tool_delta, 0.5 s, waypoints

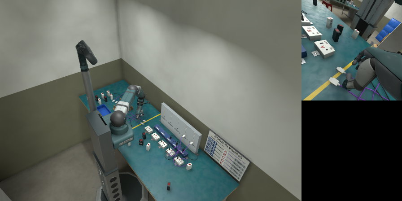R -82 1558 1553, 22 97 -12, -55 2 -84, 19, tips 17 23 106, 17 70 107, 6 43 74. Base. Camera 1617, 1 65 76, 100 -1 0

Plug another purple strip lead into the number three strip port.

R492502529498501499501t500500500i500500500m500500500 B500500500
